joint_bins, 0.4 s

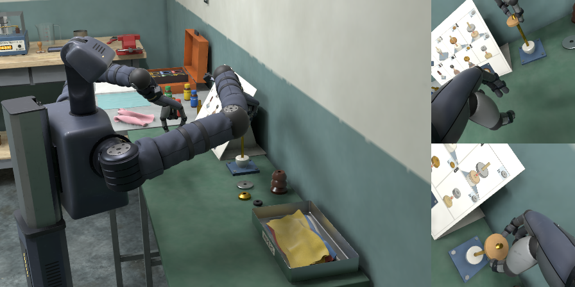R joints 100 5 -85 70 67 -77 55, 636 75 179, 0 0 -100, 98 22 0, 31, tips 15 14 124, 14 74 125, 6 45 63, -10 42 56, -22 42 51. L joints 118 64 -98 138 76 -80 77, 422 198 163, 0 -5 -100, -100 0 0, 33, tips 16 -22 125, 24 -71 126, 6 -71 126, -10 -40 66, -22 -39 59. Torso joints 615. Base. Camera -378 -1454 843, 47 80 -37, 86 -51 -2

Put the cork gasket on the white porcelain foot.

121 136 131 136 128 136 133 43 128 128 128 128 128 128 128 128 128 128 128 128 128 128 128 128 128 128 128 128 128 128 89 128 128 128 128 128 128 128 128 128 128 128 128 128 128 128 128 128 128 128
